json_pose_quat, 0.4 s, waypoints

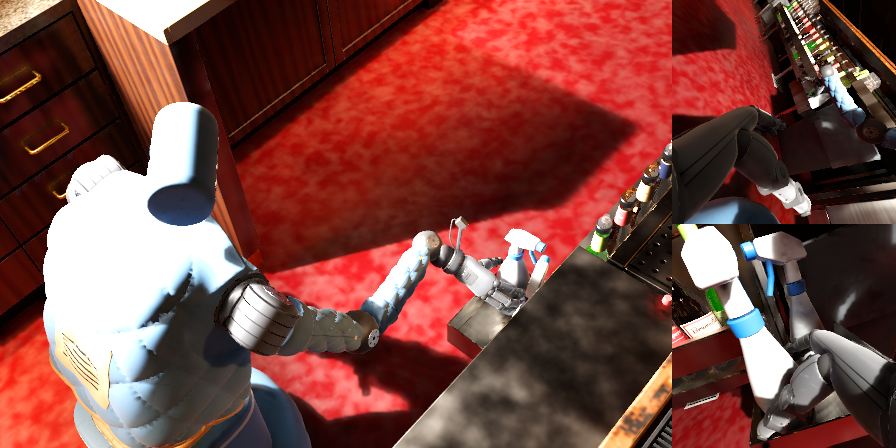R 771 -387 113, 73 -36 -58, -44 -90 0, 96, tips 17 -13 122, 29 106 123, 6 107 125, -18 107 121. L 334 88 76, -29 -96 2, -92 28 29, 96, tips 17 13 122, 29 -106 124, 6 -107 125, -18 -107 121. Camera -123 -912 1626, 38 50 -78, 69 -71 -11
{"right": {"position": [0.771, -0.387, 0.113], "rotation": [0.104, 0.868, -0.199, 0.444], "gripper": 0.096, "thumb": [0.017, -0.013, 0.122], "index": [0.029, 0.106, 0.123], "middle": [0.006, 0.107, 0.125], "ring": [-0.018, 0.107, 0.121]}, "left": {"position": [0.334, 0.088, 0.076], "rotation": [0.628, 0.495, -0.497, 0.337], "gripper": 0.096, "thumb": [0.017, 0.013, 0.122], "index": [0.029, -0.106, 0.124], "middle": [0.006, -0.107, 0.125], "ring": [-0.018, -0.107, 0.121]}}

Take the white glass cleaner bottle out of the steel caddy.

{"right": {"position": [0.778, -0.391, 0.106], "rotation": [0.102, 0.869, -0.198, 0.442], "index": [0.029, 0.106, 0.124]}, "left": {"rotation": [0.627, 0.494, -0.498, 0.338]}}
